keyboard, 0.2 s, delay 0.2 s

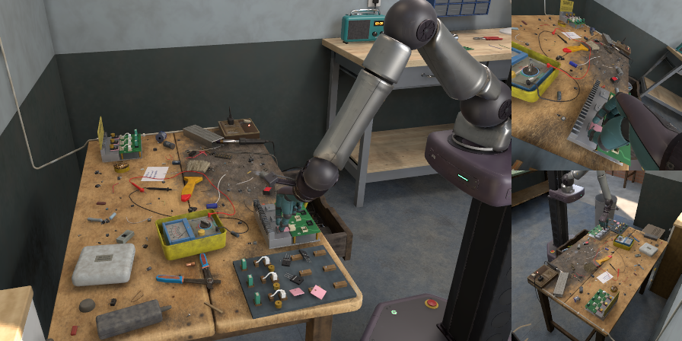R 58 660 979, -20 98 -4, -22 0 98, 4, tips 15 33 124, 15 61 126, 7 43 74, -10 40 66, -22 39 59. Base. Camera 714, 0 46 89, 100 1 0

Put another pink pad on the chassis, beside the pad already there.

> d1 r15 s11 q6 j1
